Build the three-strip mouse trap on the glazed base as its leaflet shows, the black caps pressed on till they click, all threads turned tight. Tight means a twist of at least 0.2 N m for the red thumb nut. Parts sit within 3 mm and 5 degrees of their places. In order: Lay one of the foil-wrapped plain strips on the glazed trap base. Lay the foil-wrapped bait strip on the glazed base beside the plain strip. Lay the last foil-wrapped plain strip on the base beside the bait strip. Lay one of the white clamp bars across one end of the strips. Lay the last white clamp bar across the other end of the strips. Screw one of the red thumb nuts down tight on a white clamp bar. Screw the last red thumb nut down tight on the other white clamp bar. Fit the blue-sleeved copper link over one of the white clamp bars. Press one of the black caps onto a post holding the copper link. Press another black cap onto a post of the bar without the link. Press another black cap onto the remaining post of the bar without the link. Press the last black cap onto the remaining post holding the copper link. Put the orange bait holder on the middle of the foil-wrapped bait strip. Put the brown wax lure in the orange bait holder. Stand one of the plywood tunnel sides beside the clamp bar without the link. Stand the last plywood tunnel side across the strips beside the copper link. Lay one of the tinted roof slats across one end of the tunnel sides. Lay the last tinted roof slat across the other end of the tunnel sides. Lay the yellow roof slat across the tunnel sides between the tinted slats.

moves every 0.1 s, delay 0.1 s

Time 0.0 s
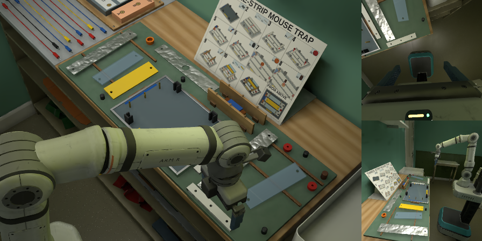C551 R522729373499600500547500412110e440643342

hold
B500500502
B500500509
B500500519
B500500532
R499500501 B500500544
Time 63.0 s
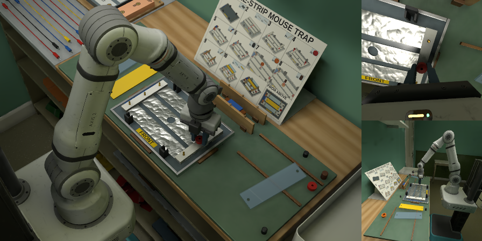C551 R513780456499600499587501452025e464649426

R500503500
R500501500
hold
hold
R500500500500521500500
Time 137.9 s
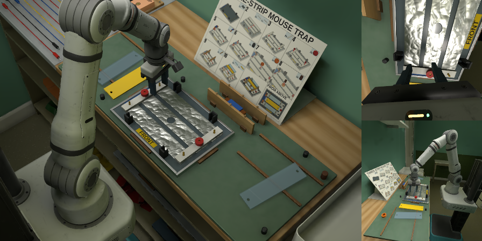C551 R484773504500600500444500417053e452651444

R545499493500472499538
R544499493500471499500
R544498493500471499500
R544498492500472500500
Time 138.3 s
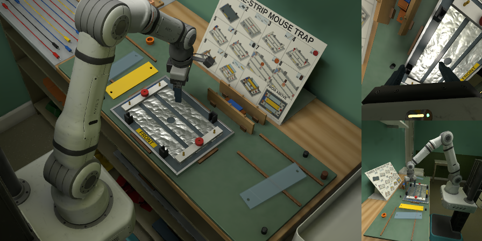C551 R503772501500600500482500402089e460654445

R544498492499472500500
R544499493499472499500
R544499493500472499500
R544499493500472500500
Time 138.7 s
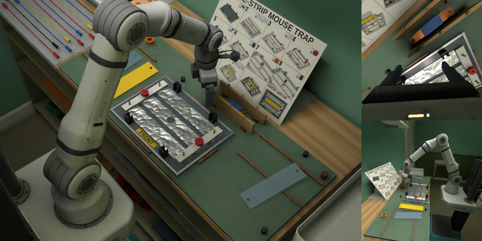C551 R521771497499600499522500403100e469657445

R542500493500473500500
R539502494500476499500
R529505495500482499500
R518507496500488500500
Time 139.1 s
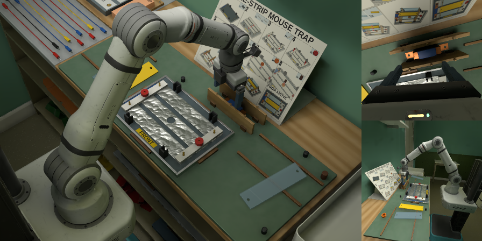C551 R539771494499600500557500418100e479663445

R508506499500494500500
hold
hold
hold
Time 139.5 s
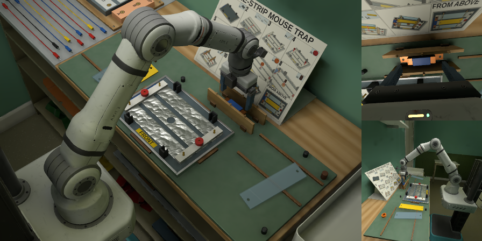C551 R544774493499600500566500425100e482665446

hold
R499508500
R499517500
R499525500
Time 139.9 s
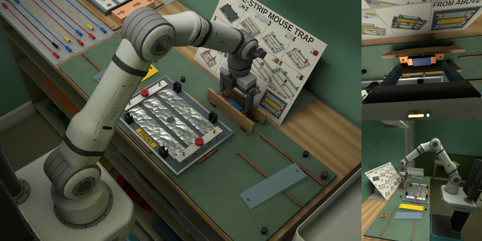C551 R543776493499600500566500425100e483665446

R500525500
R500521500
R500515500
R500508499
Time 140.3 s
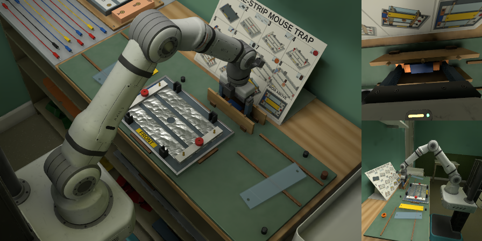C551 R543785494499600500566500425100e486669449

hold
hold
R500499500500500500477
hold
hold
